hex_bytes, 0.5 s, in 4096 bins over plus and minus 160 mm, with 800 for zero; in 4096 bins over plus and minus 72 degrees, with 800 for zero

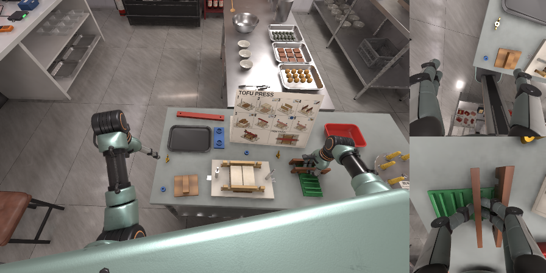R 505 823 326, 0 100 0, 4 0 100, 6, tips 0 -12 145, 12 11 147, -12 11 147. L -260 633 287, 0 100 0, 99 0 17, 126, tips 0 75 145, 12 -74 147, -12 -74 147. Base. Camera 1689, 0 85 53, 100 0 0

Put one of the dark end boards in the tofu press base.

8187FC6FF8018007EBFFF800800800800800800800800800800800800800800800000800800800800800800800800800800800800
